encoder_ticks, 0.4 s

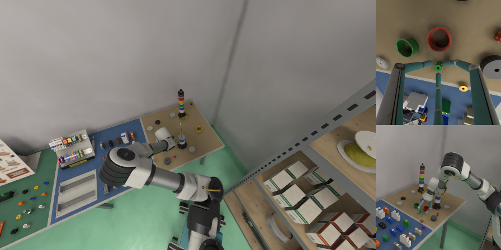R joints 137 -12 132 137 107 46 -48, 476 -457 21, 29 -9 -95, -19 97 -15, 35, tips 0 -25 200, 21 12 200, -21 12 199. Torso joints 233. Base. Head -74 53. Camera 131 -77 948, 17 -58 -80, -96 -28 0
3604,1913,3544,3606,3267,2567,1504,35,0,-25,200,21,12,200,-21,12,199,233,0,0,2048,1209,2650

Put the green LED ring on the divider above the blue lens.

3602,1914,3545,3606,3270,2566,1502,22,0,-16,200,13,7,200,-13,8,199,234,0,0,2048,1209,2650
